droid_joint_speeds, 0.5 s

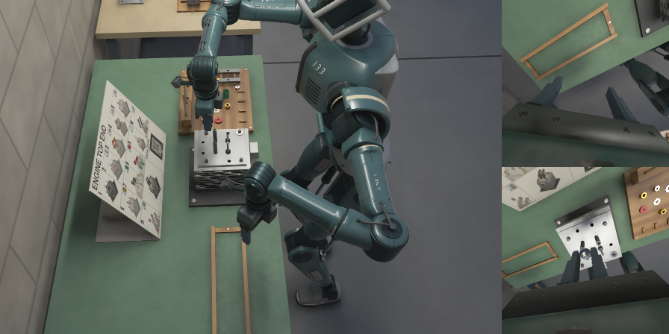R joints 95 5 -86 86 95 -95 91, 420 58 243, 0 0 -100, -17 -99 0, 21. L joints 123 97 -116 128 -88 98 -9, 300 396 212, 0 -1 -100, -66 -75 1, 82. Torso joints 441. Base. Camera 367 1119 1382, -4 -62 -79, -100 6 1

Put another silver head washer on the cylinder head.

[-0.17, -0.29, -0.13, -0.35, -0.15, 0.15, -0.38, 0.83, 0.00, 0.00, 0.01, 0.00, 0.01, 0.01, 0.00, 0.26, -0.003, 0.000, 0.000, 0.000]
